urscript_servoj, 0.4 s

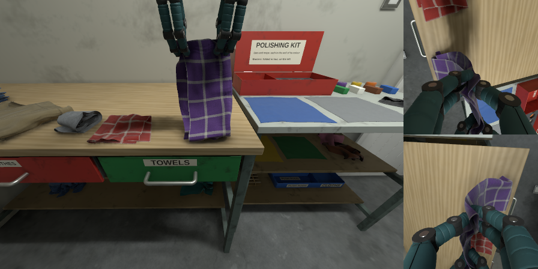R joints 111 41 -91 75 100 -69 -133, 594 -47 1040, 27 12 -95, -95 -15 -29, 0, tips 0 -8 143, 12 5 144, -12 5 145. L joints 103 40 -77 76 -91 78 51, 590 47 1041, 28 -10 -95, 95 -12 29, 0, tips 0 5 147, 12 -4 147, -12 -5 148. Torso joints 480. Base. Head 0 33. Camera 197 0 1055, 84 0 -54, 0 -100 0
servoj([1.9357, 0.7117, -1.5818, 1.3061, 1.7516, -1.1985, -2.3161]) # right
rq_move(255) # right
set_thumb([0.000, -0.008, 0.143]) # right
set_index([0.012, 0.005, 0.144]) # right
set_middle([-0.012, 0.005, 0.145]) # right
servoj([1.8045, 0.6993, -1.3460, 1.3307, -1.5824, 1.3537, 0.8954]) # left
rq_move(255) # left
set_thumb([0.000, 0.005, 0.147]) # left
set_index([0.012, -0.004, 0.147]) # left
set_middle([-0.012, -0.005, 0.148]) # left
set_torso([0.480])
set_base([0.000, 0.000, 0.0000])
set_head([-0.0004, 0.5758])

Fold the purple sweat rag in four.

servoj([1.8919, 0.6541, -1.5862, 1.1897, 1.7504, -1.1796, -2.3848]) # right
set_thumb([0.000, 0.006, 0.135]) # right
set_index([0.012, -0.006, 0.139]) # right
set_middle([-0.012, -0.007, 0.140]) # right
servoj([1.7735, 0.6481, -1.3579, 1.2203, -1.5943, 1.3220, 0.8271]) # left
set_thumb([0.000, -0.019, 0.133]) # left
set_index([0.012, 0.014, 0.138]) # left
set_middle([-0.012, 0.014, 0.138]) # left
